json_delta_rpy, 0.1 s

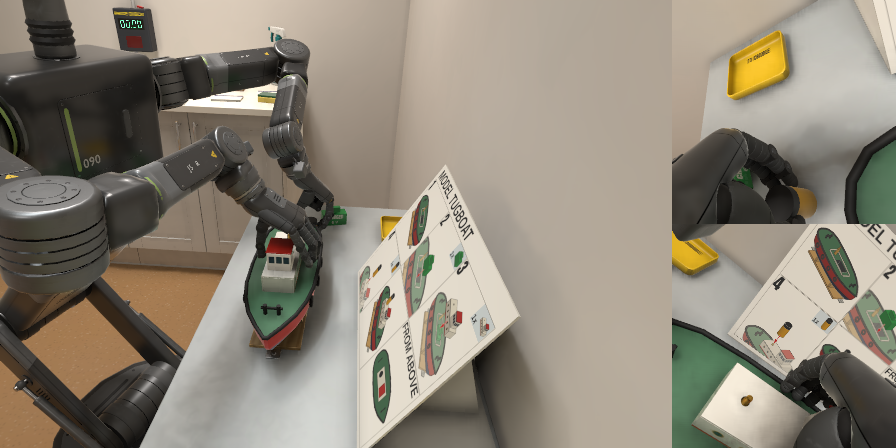R 420 46 113, 0 0 -100, 95 31 0, 76, tips 15 1 125, 21 92 126, 4 92 125, -12 93 122, -27 94 107. L 368 273 43, -17 -13 -98, -75 -63 21, 23, tips 15 -28 124, 24 -66 126, 6 -66 125, -10 -43 56, -22 -42 51. Base. Camera 734 -539 552, -30 82 -49, 93 37 3

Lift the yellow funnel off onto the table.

{"right": {"position": {"x": -1.2, "y": 0.2, "z": -0.1}, "grip": 0.71}, "left": {"grip": 0.10, "thumb": {"thumb_x": -1.9, "thumb_y": 8.0, "thumb_z": 2.0}, "index": {"index_x": 1.0, "index_y": -4.0, "index_z": 2.0}, "middle": {"middle_x": 0.0, "middle_y": -5.0, "middle_z": 2.0}}}
